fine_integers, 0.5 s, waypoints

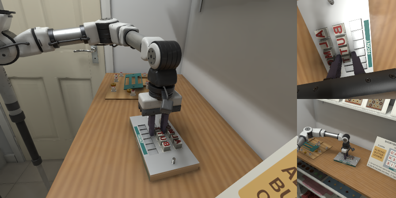R 709 -295 36, 1 1 -100, -100 -4 -1, 26. Base. Camera 571 -640 329, 26 85 -45, 96 -26 5
70860,-29515,3640,-22602,21676,-24,2590,0,0,0

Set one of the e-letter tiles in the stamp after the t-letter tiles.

72303,-22445,7780,-21992,22260,-3,2290,-1,3,0
